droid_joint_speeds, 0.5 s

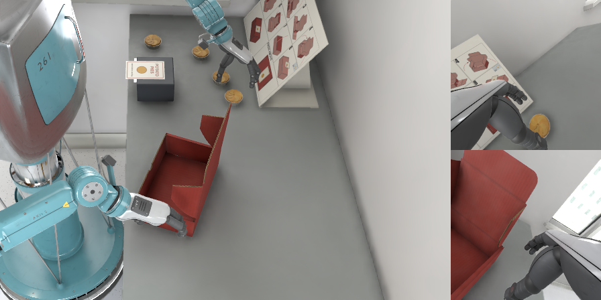R joints 7 44 -35 123 5 -59 59, 419 -201 915, 17 17 -97, 98 -3 17, 84, tips 15 -3 125, 21 97 125, 4 96 125. L joints 49 62 -80 90 39 -28 63, 492 350 865, 2 -21 -98, -99 -11 0, 84, tips 15 3 125, 21 -96 126, 4 -96 125. Torso joints 407. Base. Camera 567 -756 1956, -4 61 -79, 97 20 11

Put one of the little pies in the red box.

[0.00, 0.00, 0.00, 0.00, 0.00, 0.00, 0.00, 0.13, 0.000, 0.000, 0.000, 0.000, 0.000, 0.000, 0.000, 0.000, 0.000, -0.12, -0.16, 0.02, -0.25, -0.11, 0.14, 0.03, 0.23, 0.000, -0.009, 0.000, 0.000, 0.013, 0.000, 0.000, 0.015, 0.000, 0.000, 0.000, 0.000, 0.000]
